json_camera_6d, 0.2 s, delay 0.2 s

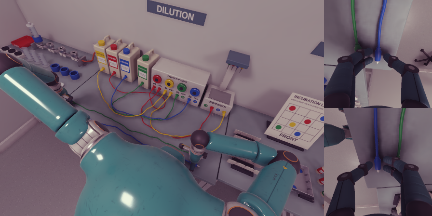R 160 274 784, 6 66 75, 41 -70 58, 23, tips 0 -21 145, 12 20 147, -12 20 147. L -581 -14 944, -18 55 82, -39 72 -57, 23, tips 0 21 145, 12 -19 147, -12 -19 147. Base. Camera 784, 8 -64 -76
{"right": {"position": [0.160, 0.274, 0.784], "rotation": [-0.912, -0.272, 0.307, 0.406, -0.702, 0.585], "gripper": 0.023, "thumb": [0.000, -0.021, 0.145], "index": [0.012, 0.020, 0.147], "middle": [-0.012, 0.020, 0.147]}, "left": {"position": [-0.581, -0.014, 0.944], "rotation": [0.901, 0.426, -0.084, -0.394, 0.721, -0.570], "gripper": 0.023, "thumb": [0.000, 0.021, 0.145], "index": [0.012, -0.019, 0.147], "middle": [-0.012, -0.019, 0.147]}, "base": [0.000, 0.000, 0.000]}

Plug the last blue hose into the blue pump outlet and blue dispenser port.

{"right": {"position": [0.160, 0.276, 0.786], "rotation": [-0.912, -0.272, 0.307, 0.406, -0.703, 0.584], "gripper": 0.023, "thumb": [0.000, -0.021, 0.146], "index": [0.012, 0.020, 0.147], "middle": [-0.012, 0.020, 0.147]}, "left": {"position": [-0.582, -0.011, 0.948], "rotation": [0.901, 0.427, -0.084, -0.395, 0.721, -0.570], "gripper": 0.023, "thumb": [0.000, 0.021, 0.145], "index": [0.012, -0.020, 0.147], "middle": [-0.012, -0.019, 0.147]}, "base": [0.000, 0.000, 0.000]}
